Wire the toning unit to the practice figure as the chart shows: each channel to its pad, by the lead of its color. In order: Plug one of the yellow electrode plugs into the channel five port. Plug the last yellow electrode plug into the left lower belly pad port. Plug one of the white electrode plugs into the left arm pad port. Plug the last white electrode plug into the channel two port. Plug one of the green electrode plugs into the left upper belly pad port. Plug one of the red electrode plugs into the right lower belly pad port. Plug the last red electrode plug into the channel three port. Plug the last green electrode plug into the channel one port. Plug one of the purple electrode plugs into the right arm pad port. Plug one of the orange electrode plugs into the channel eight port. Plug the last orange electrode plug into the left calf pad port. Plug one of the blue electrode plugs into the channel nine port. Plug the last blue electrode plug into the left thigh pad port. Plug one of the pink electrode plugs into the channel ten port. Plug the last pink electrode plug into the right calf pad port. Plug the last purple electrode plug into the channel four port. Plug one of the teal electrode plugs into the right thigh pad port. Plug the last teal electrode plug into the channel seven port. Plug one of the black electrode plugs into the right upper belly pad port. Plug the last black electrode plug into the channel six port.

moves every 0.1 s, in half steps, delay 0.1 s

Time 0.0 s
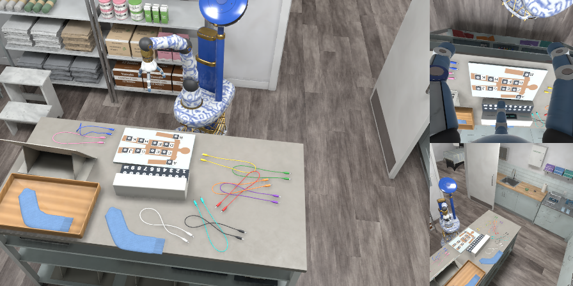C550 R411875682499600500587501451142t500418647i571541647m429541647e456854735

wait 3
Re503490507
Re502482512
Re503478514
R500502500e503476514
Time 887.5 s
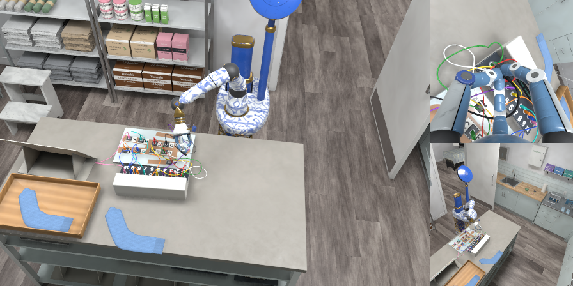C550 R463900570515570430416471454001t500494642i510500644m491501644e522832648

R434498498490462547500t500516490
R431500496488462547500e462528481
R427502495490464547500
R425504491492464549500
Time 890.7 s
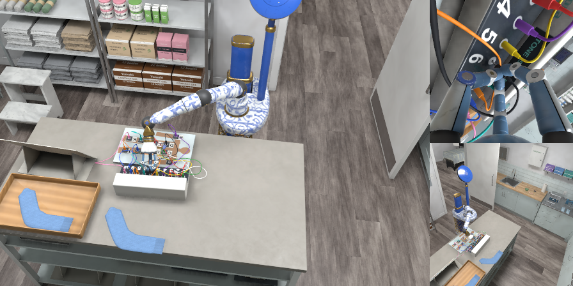C550 R420928559505568427505427432001t500495643i510501644m491501644e489867636

R500502500
hold
hold
R500502502
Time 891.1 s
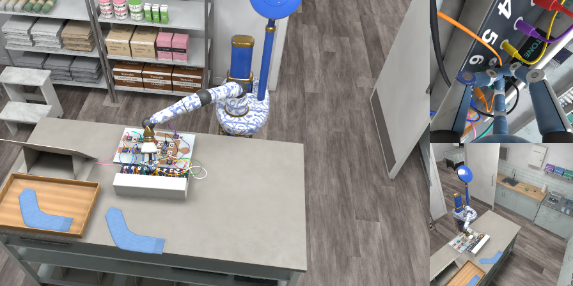C550 R420928559505568427505427432001t500495643i510501644m491501644e489867636

hold
R500502500
hold
R500502500
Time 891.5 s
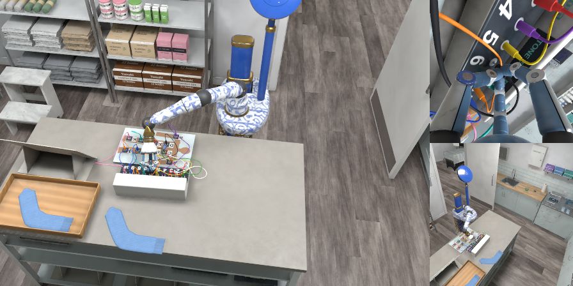C550 R420929559505568427505427432000t500495642i510501644m491501645e489867636

hold
R500504500
hold
R500498500
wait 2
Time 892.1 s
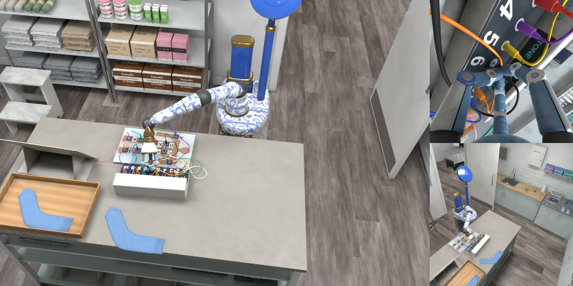C550 R420929559505568427505427432000t500495642i510501644m491501645e489867636

R500500500
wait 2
R500502500t500520486i468486473m532486472
R500508500t500520485i467486471m533485471
R500514500t500521485m533485470
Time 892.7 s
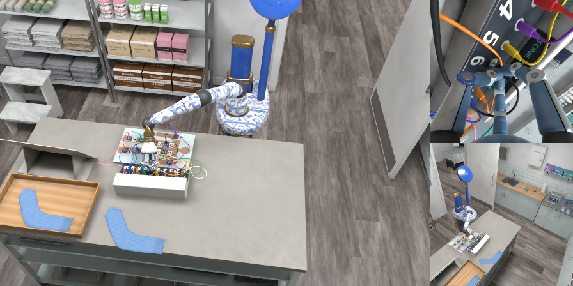C550 R420929559505568427505427432000t500496642i510501644m491502645e489867636

R500516498
R500516498i466485471
R500514500t500519486
R500516502i466484470m534483470
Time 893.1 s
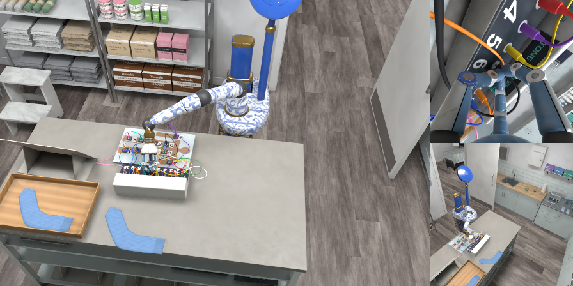C550 R420931559505568427505426432000t500497641i510502645m491503645e488868636

R498518502
R498520500
R500520500
R500520500m534482469
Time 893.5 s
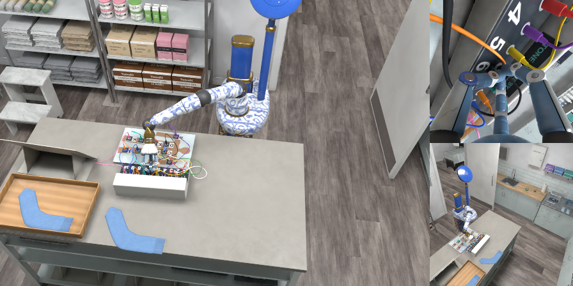C550 R420932559505568426505426433000t500499641i510502645m491504645e488868636

hold
hold
R500508500t500516488i467485471m532483471
R500504500t500507496i477490484m522488484
R500502500t500492503i494500497m505499497
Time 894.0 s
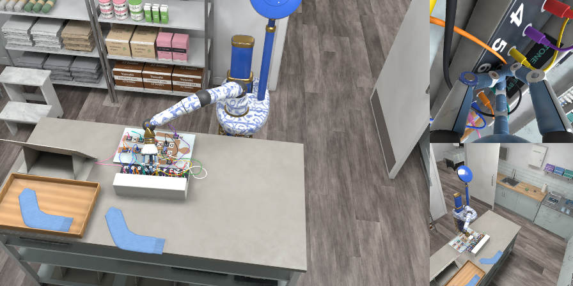C550 R420932559505568427505426433000t500499641i510502645m491504645e488868636

R500498502t500487505i502505501m496504501
R500492502t500487505i505507502m494505502
R500486502t500492503i504507502m494505502
R499480508t500492501i507507501m492506501
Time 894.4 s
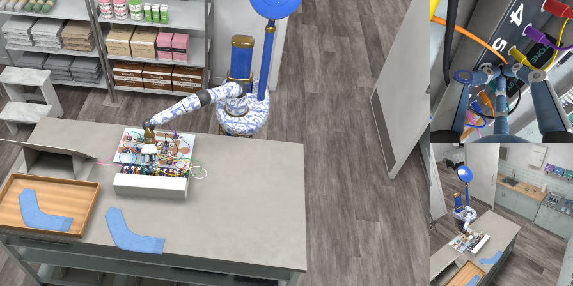C550 R420931560505568427505427432012t500486646i513507646m488506646e488867636

R497476514t500496500i502502500m494504501
R496466526t500497500i502501500m493505501
R497456536i501499500m496503501
R496442549t500499500
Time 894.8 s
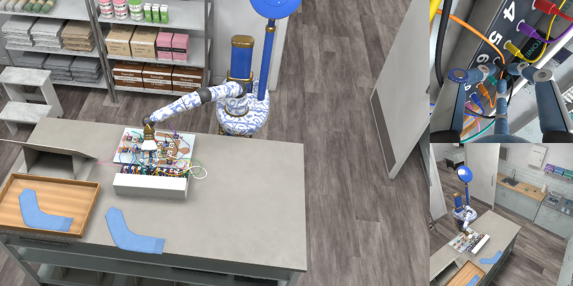C550 R419925564505568427505427432024t500481646i517511647m481512647e490861639

R497432555500498500500m499500500
R511414531
R532402499500496500500m502498499e533458509
R570418476e558450499
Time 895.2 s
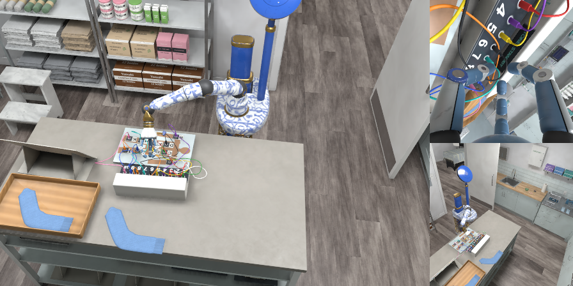C550 R421908572505568427506427432026t500480646i517510647m480512647e494851644

R599446467502496500500m502498500e578442499
R617470463502494500500e583446503
R621490461502494498500m501499500e581452505
R623498459500494498500e577458509
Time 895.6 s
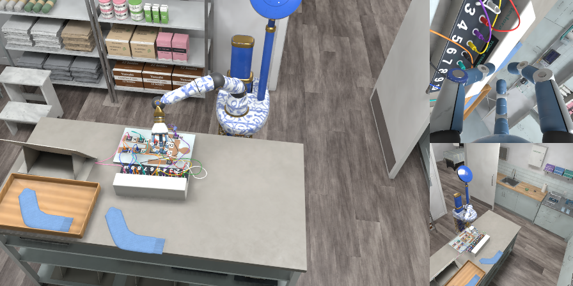C550 R443898565508568427508427432024t500480646i518510647m482510647e513838644

R623500459500494500500e571466512
R620500455502494500500
R618500449502494500500
R613500440502494500500
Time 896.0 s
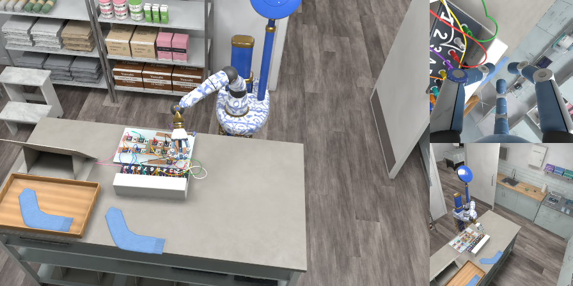C550 R470898555511568427511427433024t500480646i518510647m482510647e527832647

R608502432502494500500
R604504424500494500500
R599504419500494498500e537522467
R595504413500494498500e536532459
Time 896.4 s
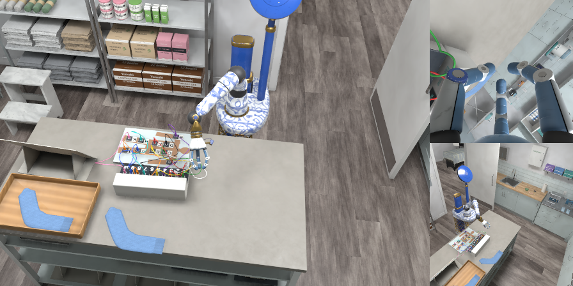C550 R494898539514568428513427433024t500480646i518510647m482510647e536834642

R592506409498494500500e532538455
R588506410498496500500e530544453
R588506410498496500500e528550451
R586506412498496500500e524556450
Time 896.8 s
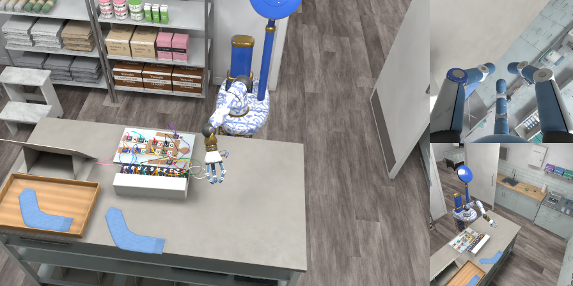C550 R515900519517569429516427433024t500480646i518510647m482510647e543844632

R575506423e518558454
R546502454498498498500e510538473
Re501510492
hold
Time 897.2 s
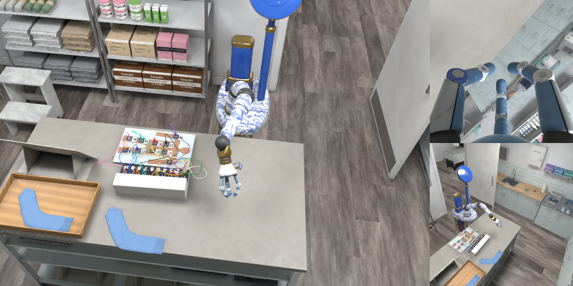C550 R528901505518569430517427433024t500480646i518510647m482510647e546853625

R496500500
hold
hold
hold
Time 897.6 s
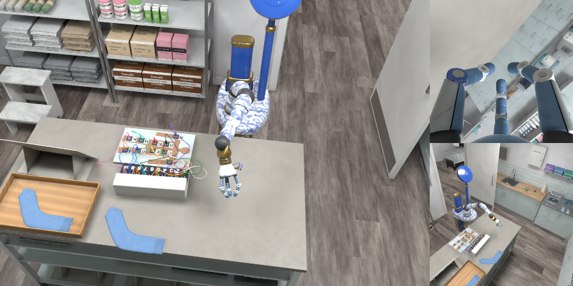C550 R528901505519568429517427434024t500480646i518510647m482510647e546853625

hold
hold
hold
hold
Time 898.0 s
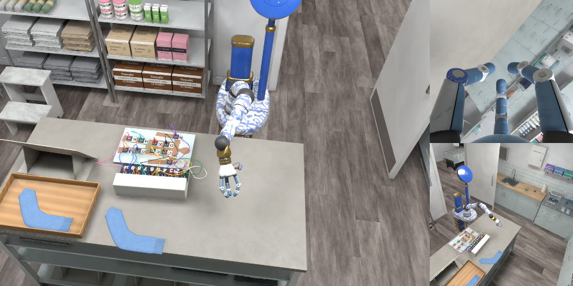C550 R528901505519568429517427434024t500480646i518510647m482510647e546852625

hold
hold
hold
hold
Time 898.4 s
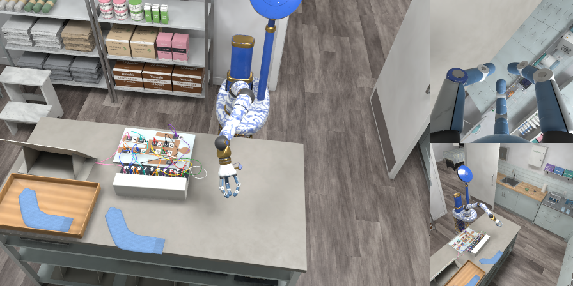C550 R528901505519568429517427434024t500480646i518510647m482510647e546852625

done
